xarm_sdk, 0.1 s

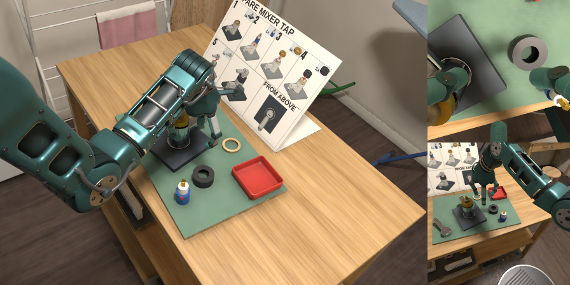R 519 45 136, 0 0 -100, -92 -40 0, 68, tips 0 -42 152, 37 21 152, -37 21 152. Base. Camera 24 -325 778, 57 36 -73, 62 -78 9
arm.set_servo_cartesian([518.8, 44.7, 135.7, -179.9, -0.1, -66.5])
arm.set_gripper_position(394)
arm.move_thumb(0.0, -42.5, 152.1)
arm.move_index(36.9, 21.3, 152.0)
arm.move_middle(-36.8, 21.3, 151.9)
base.move(0.0, 0.0, 0.0)

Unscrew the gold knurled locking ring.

arm.set_servo_cartesian([533.7, 84.4, 166.4, -180.0, 0.0, -64.4])
arm.set_gripper_position(397)
arm.move_thumb(0.0, -43.1, 152.1)
arm.move_index(37.3, 21.1, 152.0)
arm.move_middle(-37.0, 21.3, 151.9)
